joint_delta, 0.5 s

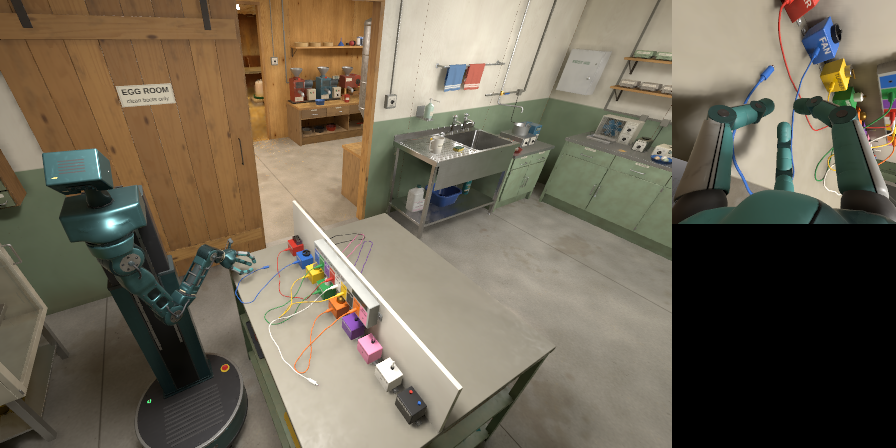R joints -118 6 127 11 -89 84, -85 430 935, 13 81 -58, 90 15 41, 27, tips 0 -22 152, 19 11 152, -19 11 152. Torso joints 644. Base. Camera 1083 211 1943, -71 42 -56, 49 87 3

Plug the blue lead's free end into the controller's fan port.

R503499501502500499501t500500500i500500500m500500500 B476500502
